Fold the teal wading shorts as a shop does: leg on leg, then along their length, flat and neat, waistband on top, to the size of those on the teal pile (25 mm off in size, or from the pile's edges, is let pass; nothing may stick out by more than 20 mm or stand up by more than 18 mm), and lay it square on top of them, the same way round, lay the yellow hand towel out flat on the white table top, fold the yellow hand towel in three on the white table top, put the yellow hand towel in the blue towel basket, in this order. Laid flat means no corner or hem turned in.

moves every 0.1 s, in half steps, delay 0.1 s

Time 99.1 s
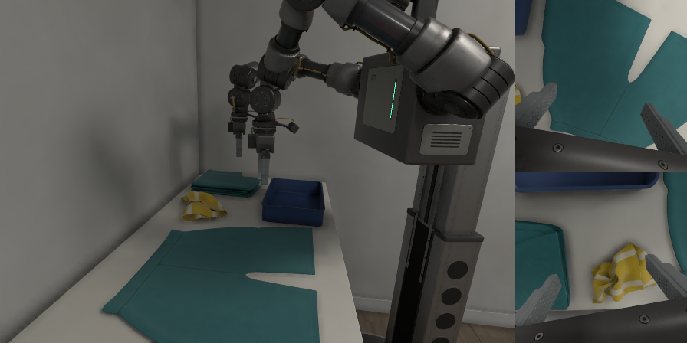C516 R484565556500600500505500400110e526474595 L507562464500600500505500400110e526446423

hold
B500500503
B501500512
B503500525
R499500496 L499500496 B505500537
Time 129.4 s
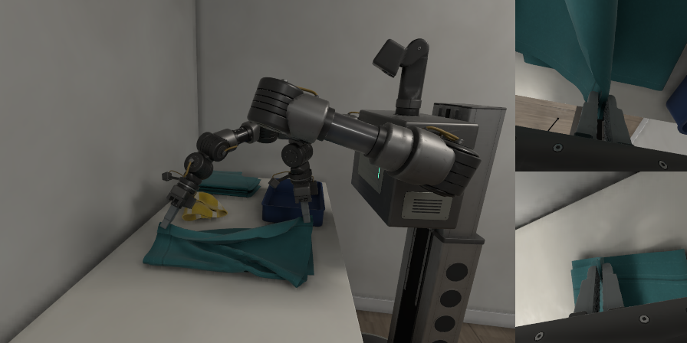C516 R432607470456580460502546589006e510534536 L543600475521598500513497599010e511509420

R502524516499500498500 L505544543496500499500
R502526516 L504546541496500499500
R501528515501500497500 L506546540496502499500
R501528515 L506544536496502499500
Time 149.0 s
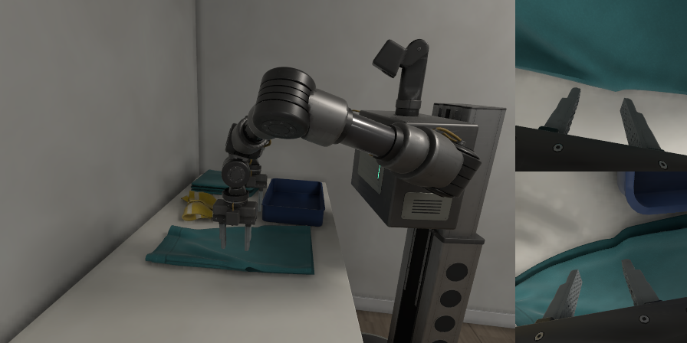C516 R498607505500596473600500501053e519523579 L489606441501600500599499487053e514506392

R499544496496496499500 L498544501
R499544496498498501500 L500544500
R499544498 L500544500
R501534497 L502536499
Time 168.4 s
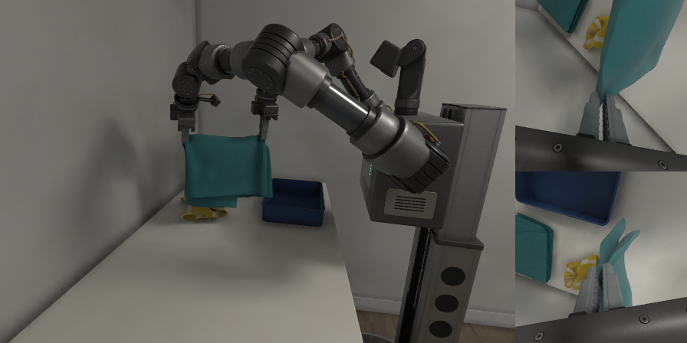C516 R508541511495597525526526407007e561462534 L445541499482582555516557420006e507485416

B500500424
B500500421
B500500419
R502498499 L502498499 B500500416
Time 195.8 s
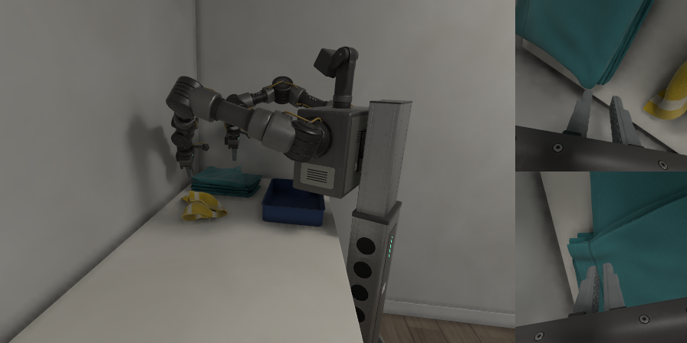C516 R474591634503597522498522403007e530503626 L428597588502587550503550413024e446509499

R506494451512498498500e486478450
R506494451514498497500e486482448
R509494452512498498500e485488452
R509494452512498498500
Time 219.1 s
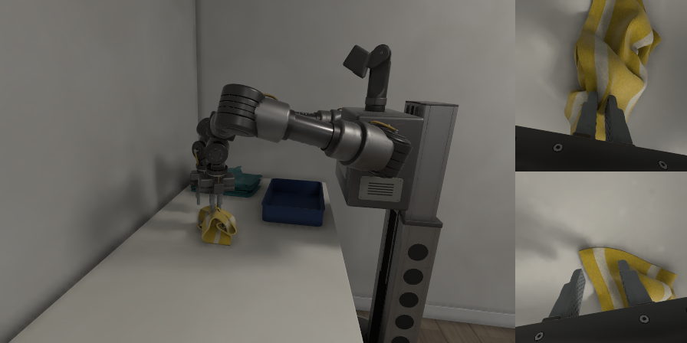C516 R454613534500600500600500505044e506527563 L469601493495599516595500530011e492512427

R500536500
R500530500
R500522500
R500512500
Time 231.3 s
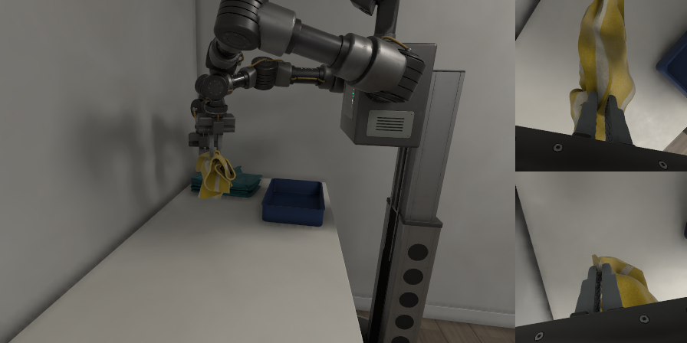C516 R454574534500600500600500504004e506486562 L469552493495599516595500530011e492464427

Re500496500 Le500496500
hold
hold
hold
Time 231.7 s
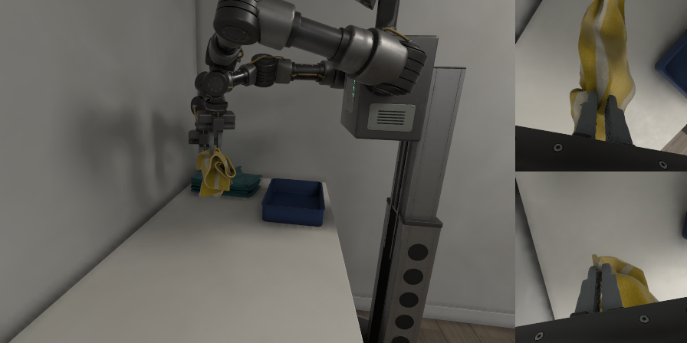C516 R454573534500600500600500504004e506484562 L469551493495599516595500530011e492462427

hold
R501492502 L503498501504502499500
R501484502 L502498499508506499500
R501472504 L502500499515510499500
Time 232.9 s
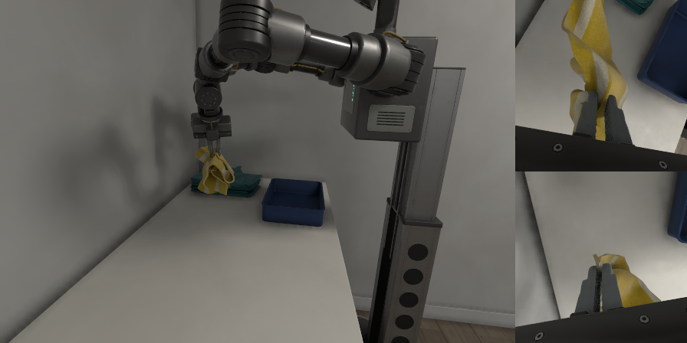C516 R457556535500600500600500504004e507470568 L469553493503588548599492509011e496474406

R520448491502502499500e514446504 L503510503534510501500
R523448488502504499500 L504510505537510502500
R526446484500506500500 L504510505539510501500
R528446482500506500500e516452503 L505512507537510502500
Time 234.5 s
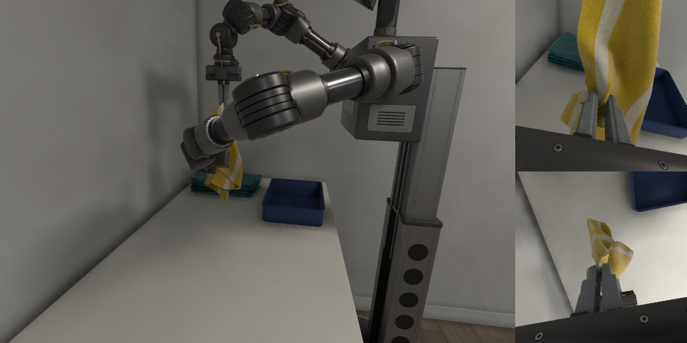C516 R473517518499600501599501488004e520437560 L471560497513536593599499487011e506507391

L501500502
R500498500
hold
hold
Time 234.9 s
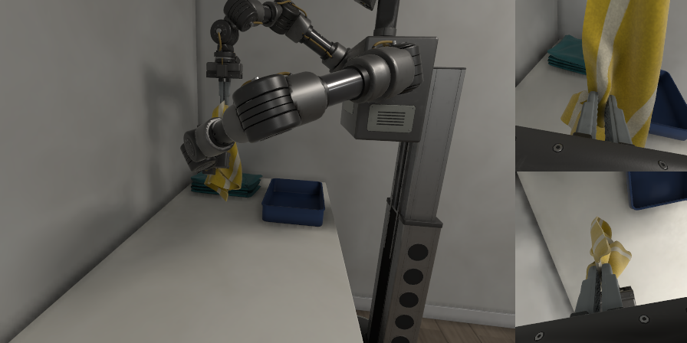C516 R474514516500600501599501487004e521437559 L471560498512534593599500487011e506508390

hold
L500500500500500500540
L500500500500500500540
L500500500500500500540
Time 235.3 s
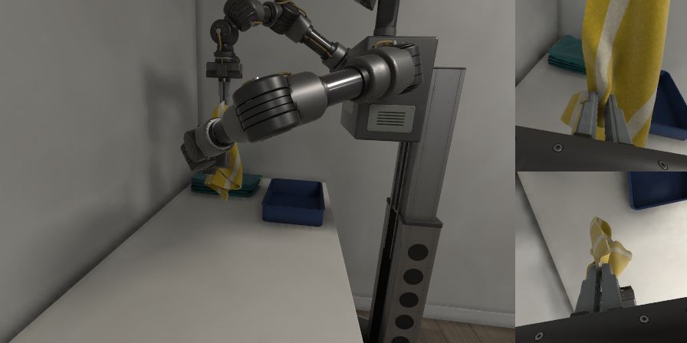C516 R474514516500600501599501487004e521437559 L471560498512534593599500487011e506508390

L503500501500500500540
L503500501500500500531
hold
hold
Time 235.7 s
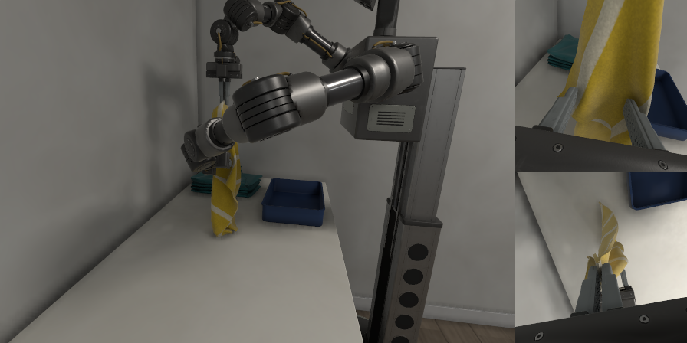C516 R474514516500600501599501487004e521437559 L472560498512534593599499487068e506508390

hold
hold
hold
hold
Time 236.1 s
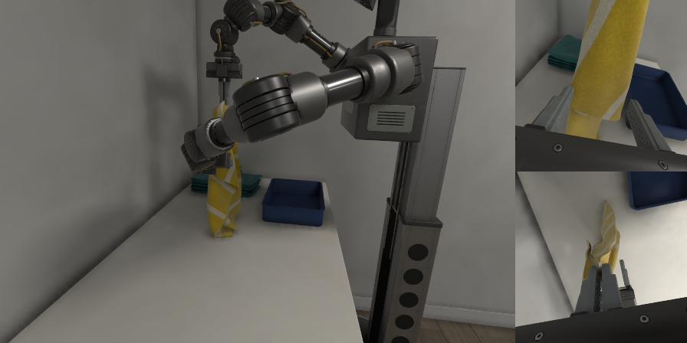C516 R474514516500600501599501487004e521437559 L472560498512534593599500487070e506508390

hold
hold
hold
hold
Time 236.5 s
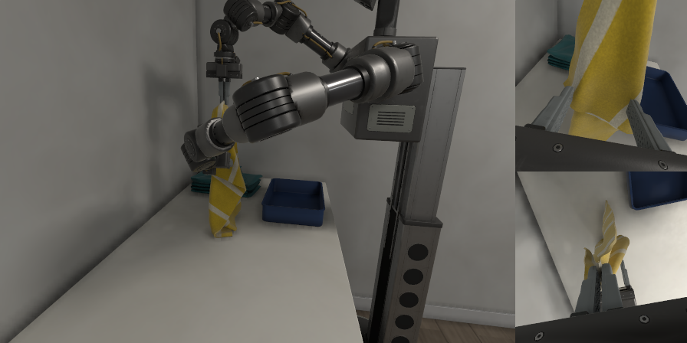C516 R474514516500600501599501487004e521437559 L472560498512534593599500487070e506508390

hold
hold
hold
hold
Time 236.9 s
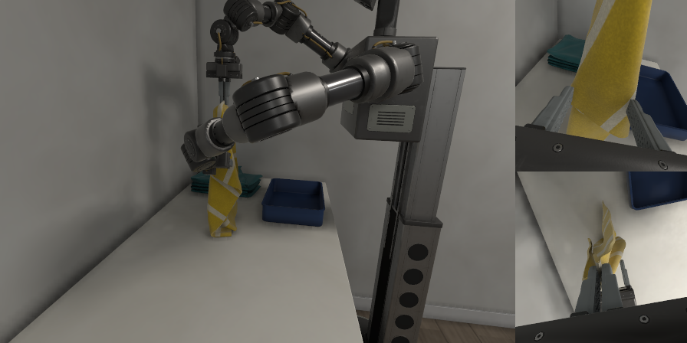C516 R474514516500600501599501487004e521437559 L472560498512534593599500487070e506508390

hold
hold
hold
hold
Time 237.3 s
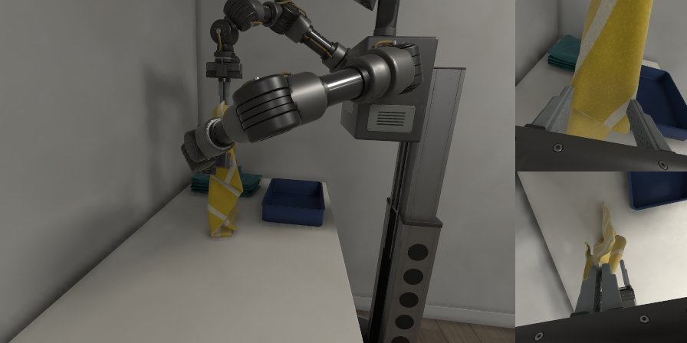C516 R474514516500600501599501487004e521437559 L472560498512534593599500487070e506508390

hold
hold
hold
hold
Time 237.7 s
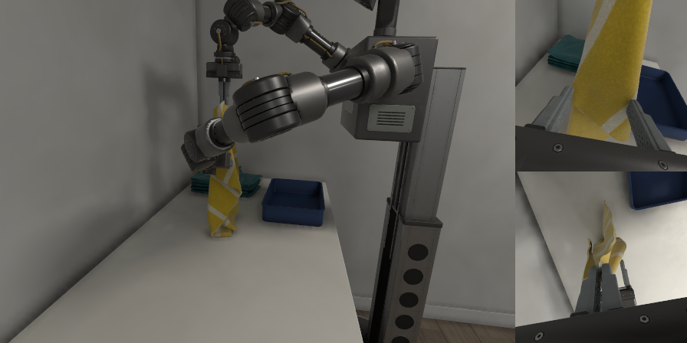C516 R474514516500600501599501487004e521437559 L472560498512534593599500487070e506508390

hold
hold
hold
hold
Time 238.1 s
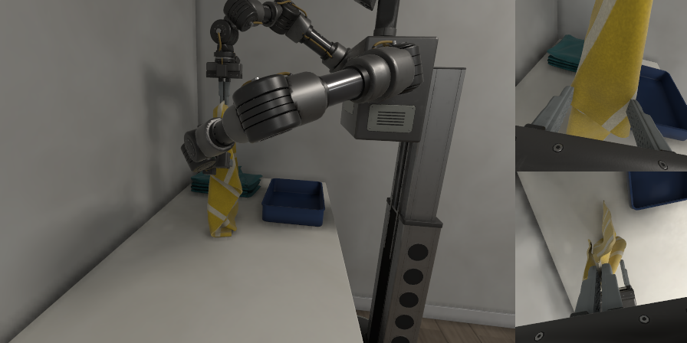C516 R474514516500600501599501487004e521437559 L472560498512534593599500487070e506508390

hold
hold
L500498500
R500490500e501490502 L500488500e496484501
R500474500e501472502 L500472500e496468501
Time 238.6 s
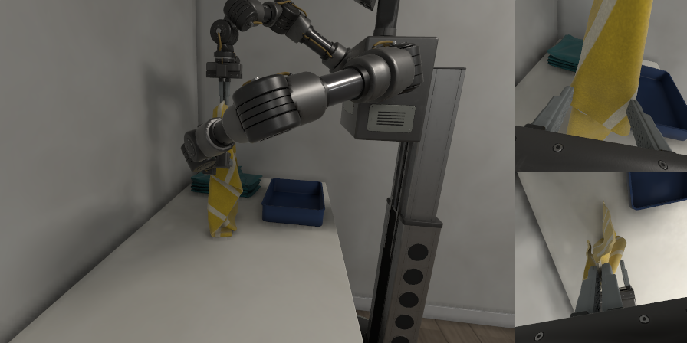C516 R474514516500600501599501487004e521437559 L472560498512534593599500487070e506508390

R501454502e501456502 L500456500e498452501
R503442501e502448499 L503444501e500448500
R503440501e504446499 L503442501e499446498
R502444499e504448499 L500444500e499448498
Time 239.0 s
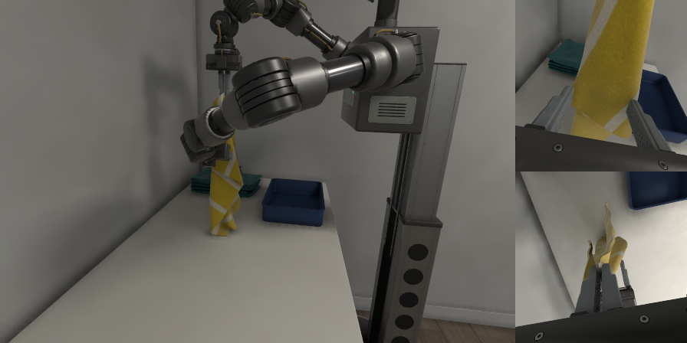C516 R474508516499600501599501487004e521429559 L471554498512534593599499487070e506500390

R500452500e502452499 L499452498e500452500
R500458500e498456501 L500456500e500456500
R500466500e495460504 L500466500e499462504
Re495476504
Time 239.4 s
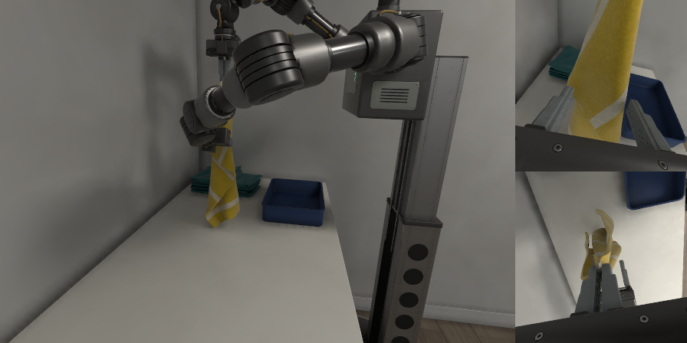C516 R474497516499600501599501487004e522420558 L471543498512534593599500487070e506490390

R500494500
hold
hold
L500498500
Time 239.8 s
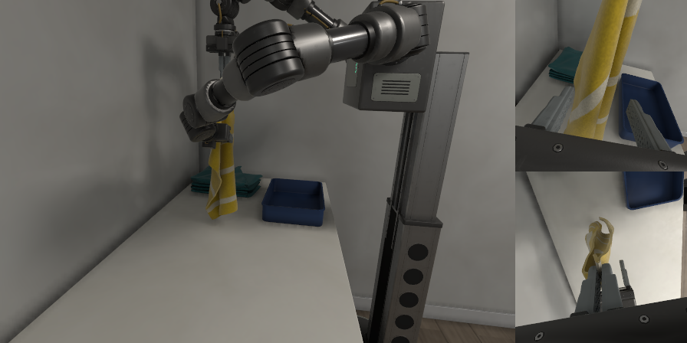C516 R474495516500600501599501487004e521417559 L471541498512534593599500487070e506487391

hold
L503498501500500500480
R503498501500496500500 L502498499
R501498502500488500500 L501500496
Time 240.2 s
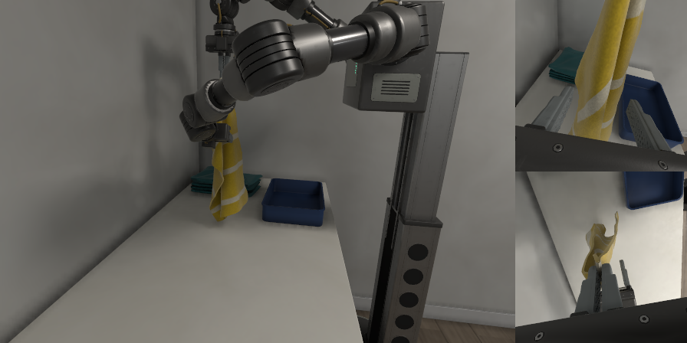C516 R474495516500600501599501487004e521417559 L471540498512534593599499487070e506487390

R501496502500480500500 L499500492
R501494502498472501500 L500502487503500501500
R503494501498466501500 L499502485
R503494503500460500500 L501502485
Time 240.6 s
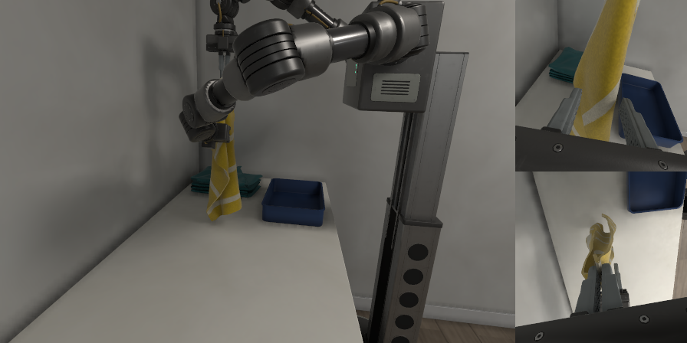C516 R474494516499600500600501499004e522416559 L471541496512533593599500487050e506487390

R503496503500458500500 L502500487502500499500
R503496501500458500500 L501502485
R503494501499460498500 L501502485504502499500
R501494502499460498500 L499502485
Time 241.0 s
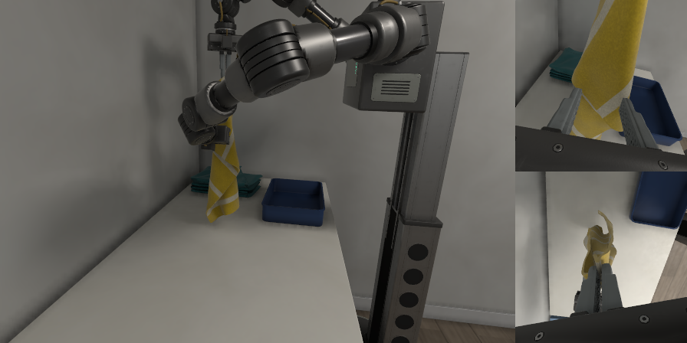C516 R474493517499600500596501526004e523414559 L471541493512532594599500487050e508488388

R501496504500460500500 L502502487503500501500
R503496501500460500500 L499502485
R503494503500462500500 L502502487502500499500
R503494501498462501500 L502502487502500499500
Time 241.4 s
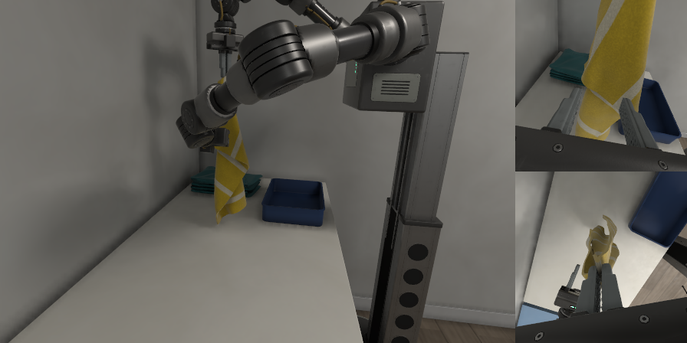C516 R474493517500600500587500548004e524412559 L471541491513531594599500487050e509488386

R501496502498464501500 L502502489502500499500
R501496502500464500500 L500502489502500499500
R501496504500464500500e513486493 L500502489502500499500
R503496501500464500500 L500502489502500499500
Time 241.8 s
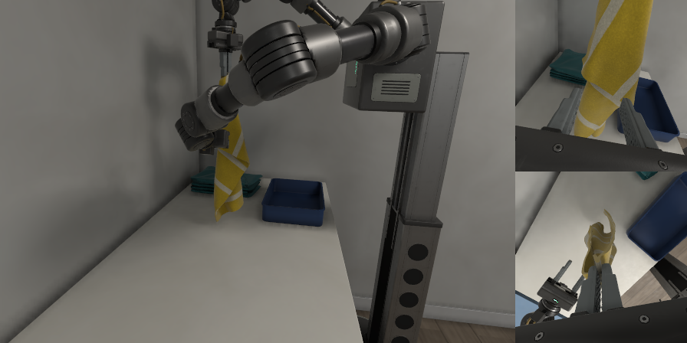C516 R475492517500600499573501569004e525410559 L472542488513529595599500487050e510489385

R503496501500464500500 L502500489503500501500
R503496501500464500500 L501500491503500501500
R501496502500464500500 L501502491
R501496502500466500500 L500502494502500499500
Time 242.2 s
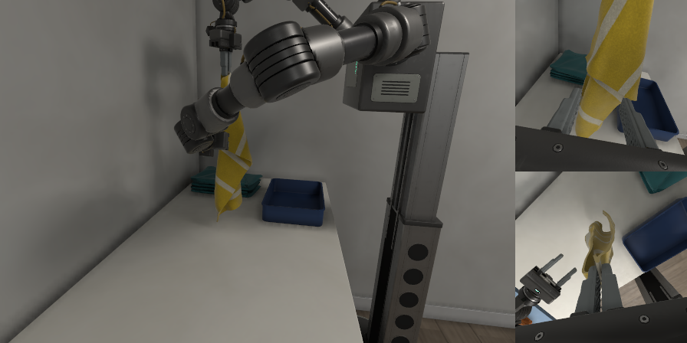C516 R475491518500600500551500586004e527408558 L472542486513528595599500487050e511489384

R501496502500466500500 L502502493
R503498501500466500500 L502502493502500499500
R503498501500466500500 L502502493502500499500
R503498501500468500500e497500503
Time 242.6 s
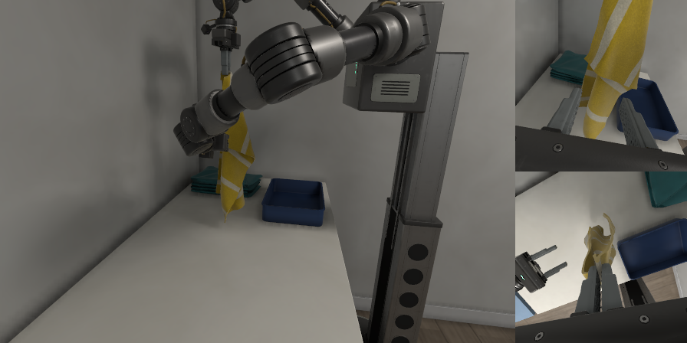C516 R475491518500600500532500595004e529406557 L472543485513527595599500487050e512490383

R500498500500478500500 L501500497
hold
hold
hold
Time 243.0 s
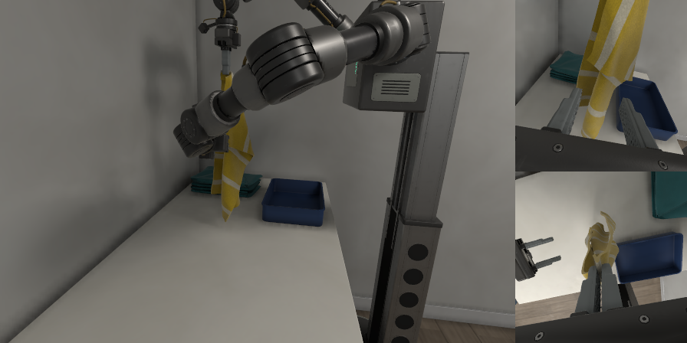C516 R475490518500600500515500599004e528406558 L472543484513526596599500487050e512490383

R503498501
R503498501500494500500 L502500499
R501498502500480500500 L501500497503500501500
R501498502500470500500 L501502496
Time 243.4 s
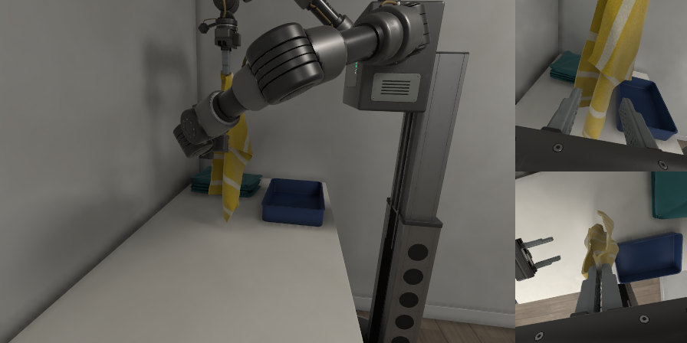C516 R475490518500600500514500599004e528406558 L472543484513526596599500487050e512490383

R501498502500466500500e501500504 L501502496502500499500
R500496500498464501500 L502502495
R500498500498464501500 L502502495502500499500
R501496502500464500500
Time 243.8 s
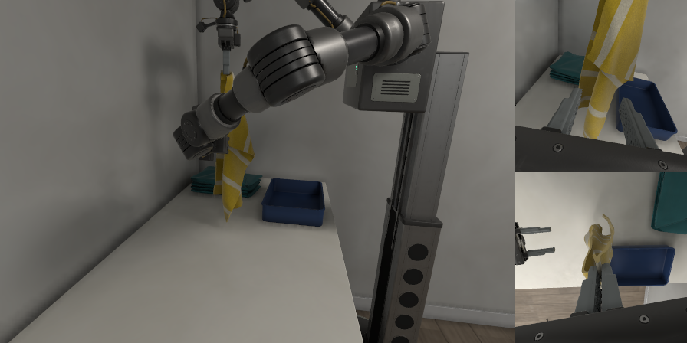C516 R475490518500600500492500600004e529406558 L472544483513525596599500487050e513491383

R501498502500464500500e498502501 L501500497
R501498502500464500500 L502500495502500499500
R501498502500464500500 L502502495
R501498502500464500500 L501502496
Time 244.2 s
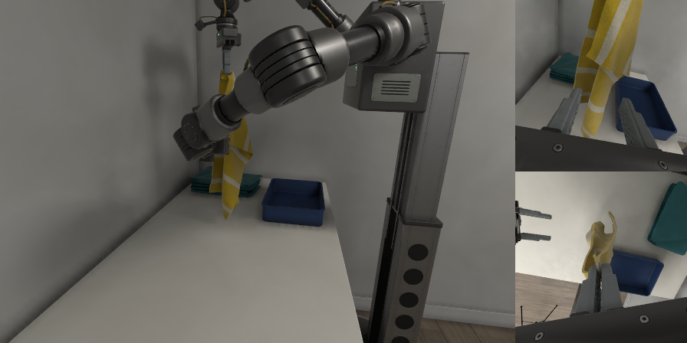C516 R475490518500600499468501595004e529406558 L473544482513524596599500487050e513491382

R501498502500464500500e498502501 L503502497
R503498501500462500500 L503502497502500499500
R500498500500462500500 L504502499
R500498500500462500500 L501502497
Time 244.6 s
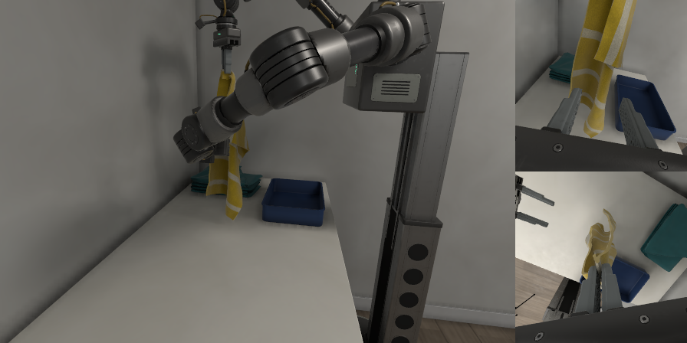C516 R475490519500600499446501584004e529406558 L473544481513523596599500487050e514492382

R501498502500462500500e497502503 L503502497
R503498501500460500500 L503502497503500501500
R501500502500460500500 L504502499
R501500502500458500500
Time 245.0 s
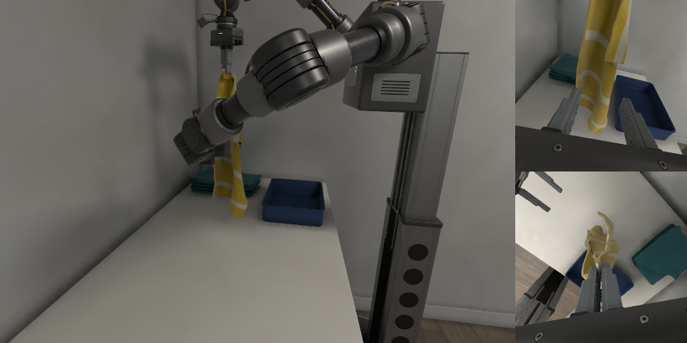C516 R475489519500600499426501567004e529405558 L473545480513522597599500487050e514492381

R500498500500458500500e497504503 L502500499
R502498499500460500500 L502502499
R500500500500464500500 L502502499
R501500502500470500500 L502502499
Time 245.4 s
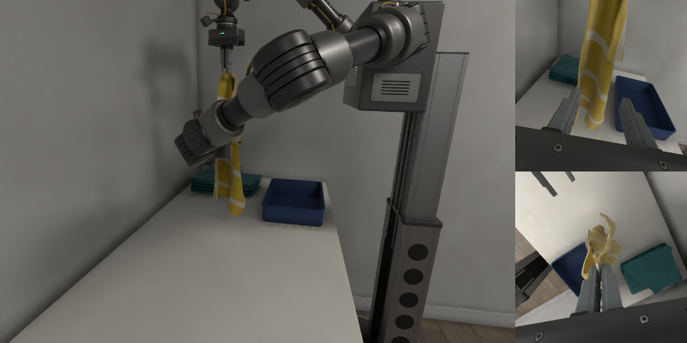C516 R475489519500600500412500547004e529405558 L474545480513521597599501487050e515493381

R500498500500476500500 L502500499502500499500
R502498499500484500500 L502500499
hold
hold
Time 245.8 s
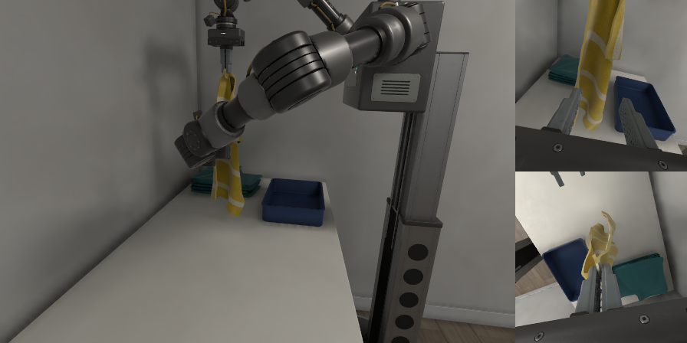C516 R475489519500600500404500528004e530405557 L474545480513521597599500487050e515493381

hold
hold
hold
R501500502 L503500501
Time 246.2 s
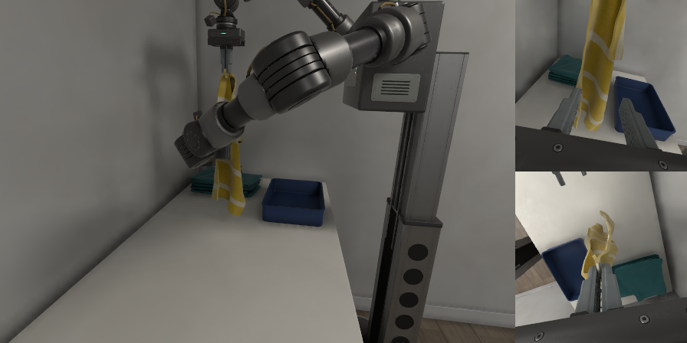C516 R475489519500600500404500527004e530405557 L474545480513521597599500487050e515493381

R501500504
L501500502
hold
hold
